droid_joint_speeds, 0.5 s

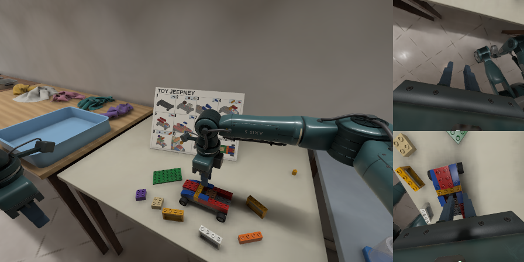R joints 90 24 -94 93 -91 86 8, 468 -69 85, 0 -1 -100, 87 -49 0, 21. L joints 113 80 -107 127 97 -92 14, 340 326 149, 0 0 -100, -53 -85 0, 26. Torso joints 293. Base. Camera 118 -8 493, 84 -7 -53, -8 -100 0

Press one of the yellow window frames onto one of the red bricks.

[-0.03, -0.46, 0.00, 0.06, -0.04, -0.01, 0.05, 0.69, 0.00, 0.00, 0.00, 0.00, 0.00, 0.00, 0.00, 0.76, 0.002, 0.000, 0.000, 0.000]
